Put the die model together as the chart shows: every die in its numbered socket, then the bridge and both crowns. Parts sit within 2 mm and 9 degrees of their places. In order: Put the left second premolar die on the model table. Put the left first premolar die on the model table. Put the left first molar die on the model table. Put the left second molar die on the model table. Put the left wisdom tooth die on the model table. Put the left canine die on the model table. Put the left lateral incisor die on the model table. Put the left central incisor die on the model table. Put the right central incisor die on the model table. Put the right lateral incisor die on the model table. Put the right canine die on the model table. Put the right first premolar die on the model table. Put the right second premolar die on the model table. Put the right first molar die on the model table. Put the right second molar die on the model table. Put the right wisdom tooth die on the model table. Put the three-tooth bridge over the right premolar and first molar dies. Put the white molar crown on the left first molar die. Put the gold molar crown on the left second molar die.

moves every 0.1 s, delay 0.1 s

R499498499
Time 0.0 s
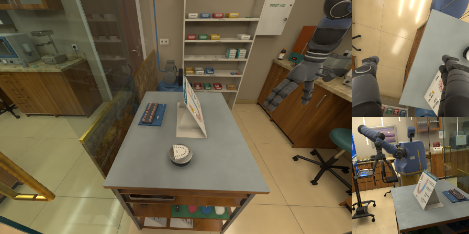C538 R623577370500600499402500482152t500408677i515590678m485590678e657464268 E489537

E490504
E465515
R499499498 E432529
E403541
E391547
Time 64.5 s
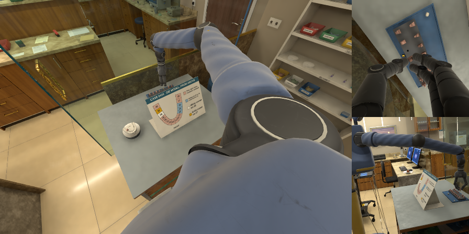C553 R473687485503600495503495400004t500484676i515514678m485508677e536562408 E455552

R467484463499510500500e493489500
R463488459500511500500e490490501
R462492456499512500500e487493500
R462494455499513500500e487498499
R463495455499512500500e487503499
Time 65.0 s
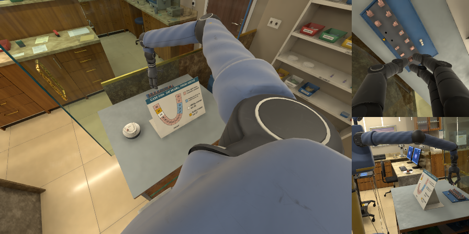C553 R456680467502600495485495401004t500484676i515514678m485508677e536555409 E455552

R465496454499512501500e490505499
R466495452499512501500e487501500
R469493450499513500500e485493499
R472497447499512500500e486499500
R474495447499512501500e492505500
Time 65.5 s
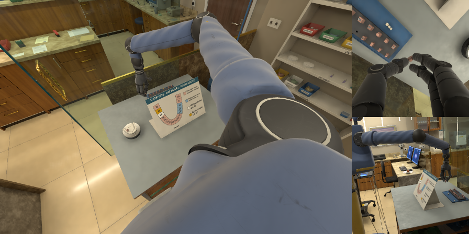C553 R437679440501600494461495408004t500484676i515514678m485508677e530553409 E455552

R477496446499512501500e492507500
R481496445499512500500
R483495444499512500500
R486496443499512500500
R489497444499512500500
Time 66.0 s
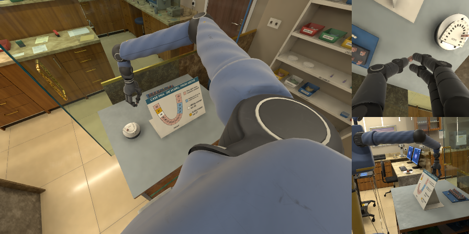C553 R427677415499600494443495418004t500484676i515514678m485508677e528555409 E455552

R491497447499511500500e493506499
R492498450499511500500e491505499
R493499455499509500500
R494501458499508500500
R495502463500507500500
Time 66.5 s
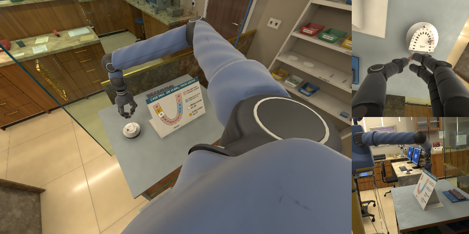C553 R422677389498600494428495431004t500484676i515514678m485508677e524558409 E455552

R496503467500506500500
R496504473499505500500
R496506476499503500500
R497508482
R498508488500501500500
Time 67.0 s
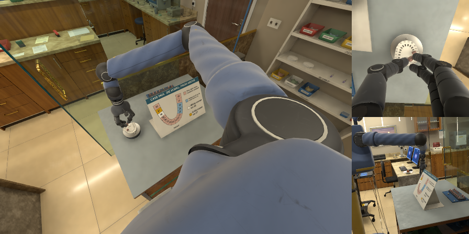C553 R419680373498600494421495438004t500484676i515514678m485508677e519563408 E455552

R499506493e500502500
R500504496
hold
Rt500503499i500493497
hold
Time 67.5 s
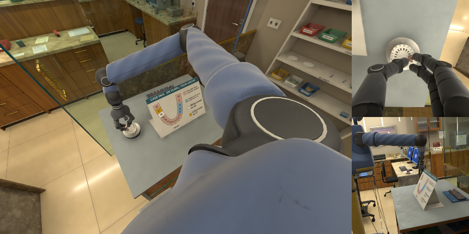C553 R419683370498600494421495439004t500484676i515514678m485508677e517564407 E455552

hold
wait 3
R500499499
hold
R500499499
hold
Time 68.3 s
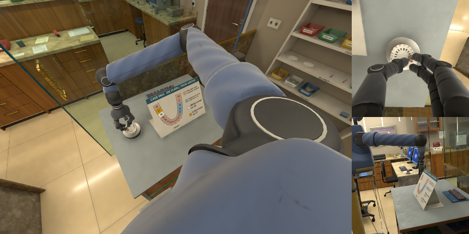C553 R419683371498600494421495439004t500484676i515514678m485508677e517564407 E455552

hold
R501500498501501501500
R502501497502502502500
R503503497504503503500
R503505497505504504500
R503505497505504504500
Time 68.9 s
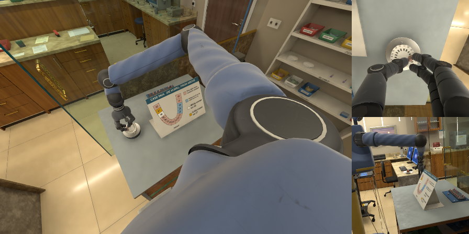C553 R420685370494600499419494442004t500484676i515514678m485508677e520566408 E455552

R502504497504503503500
R501504498503502502500
R500504498
R500503498
R500501498
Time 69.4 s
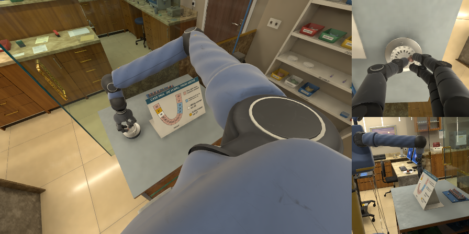C553 R420688370491600504417494445004t500484676i515514678m485508677e521567408 E455552

hold
hold
R500499498
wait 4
R500499499
R500500499499499501500
R500500499498497501500
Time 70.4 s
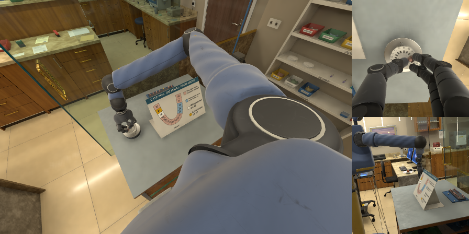C553 R420688370491599503417494444004t500484676i515514678m485508677e521568408 E455552

R500500499498497501500
R499500499498498500500
R499500499499498500500
R499500499
R500501499
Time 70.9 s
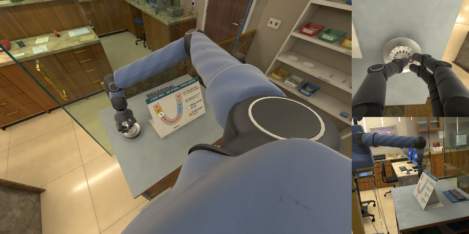C553 R420689370490599500420492441004t500484676i515514678m485508677e523569408 E455552

R500502500
hold
R500500499
hold
hold
hold
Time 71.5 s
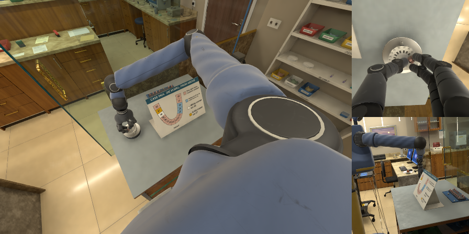C553 R420690370490599500420491441004t500484676i515514678m485508677e523569408 E455552

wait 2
R500500499499500499500
hold
R499501498498500497500
R498501498498500496500
R497501499498500496500
R499500499499500496500
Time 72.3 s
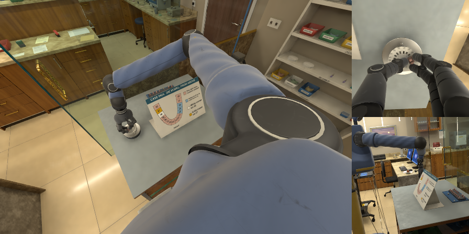C553 R419691370493600497420493441004t500484676i515514678m485508677e520570407 E455552

R500500499
R500500499500500499500t500503499i500496498
Rt500501500i500498500
Rt500499500i500501500m500501500
Rt500497500i500502500m500503500
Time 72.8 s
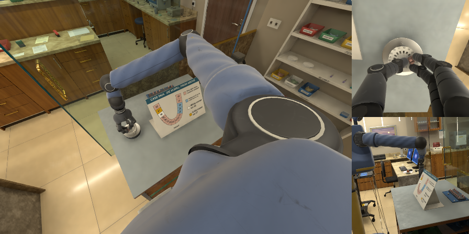C553 R419692371497600496419495441005t500484676i515514678m485508677e517570407 E455552

Rt500496500i500503499m500504500
Rt500495500i500503499m500505500
Rm500503500
Rt500496500i500501500
hold
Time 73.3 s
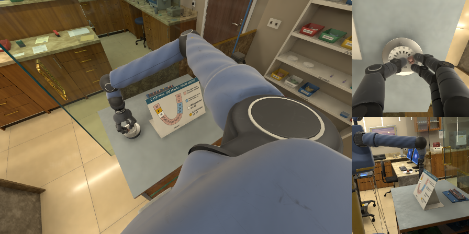C553 R419692371497600496419495441013t500480676i515518677m485512677e517570407 E455552

Rt500498501
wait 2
R500495498
R500490498
R500482499t500501500m500505500e502488502
R500476501t500502500m500505501
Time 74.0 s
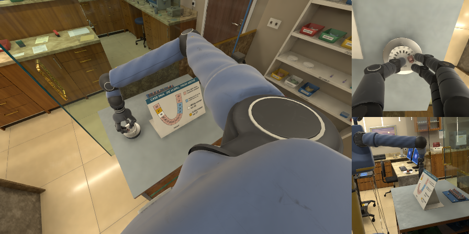C553 R419689370497600496419495441015t500478677i515518678m485513677e518569407 E455552

R500474506500499500500i500501501m500505501
R500476512501497501500
R500480524502494503500
R499485533503491505500
R500491542503489506500
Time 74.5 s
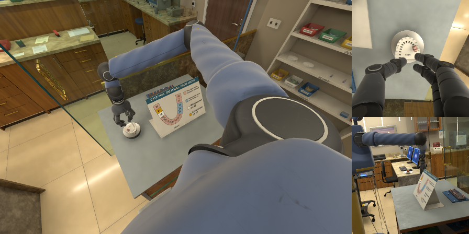C552 R419678379494600498423494436017t500480677i515519678m485518678e522561409 E455552

R500494548504488507500m500501500
R500497552504487508500e531496502
R500499551504487509500e530499501
R502501550503488509500e531503500
R504502548502488509500e531505499
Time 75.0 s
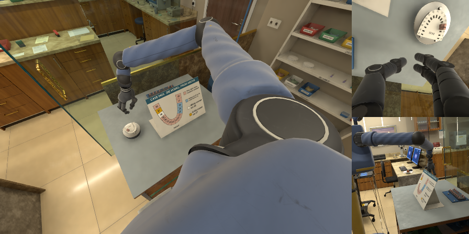C553 R418677404481598500441489420017t500480677i515519678m485519678e536559409 E455552

R508502546502488509500e529503499
R512503545502488509500e530504498
R516504543502489509500e528506498
R519502543502489509500e529504497
R523503540501489508500e527505496
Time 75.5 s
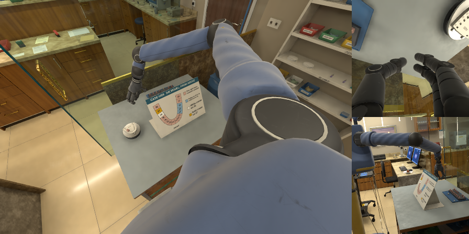C553 R424679429467594496461483409017t500480677i515519678m485519678e550560409 E455552

R527502538500488509500e525505497
R531502536500488509500e525504496
R535503535500488509500e523505496
R538503533499488509500e519504496
R539504530499488508500
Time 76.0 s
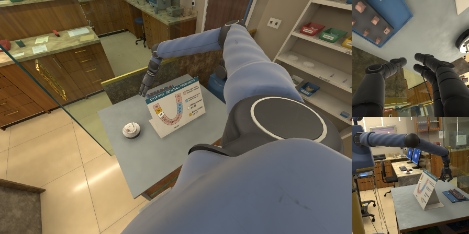C553 R441681450454587486488478403017t500480677i515519678m485519678e566561406 E455552

R539503528499489508500
R537504525498489507500
R534505522498490506500
R529505520498491506500
R526506518498492505500
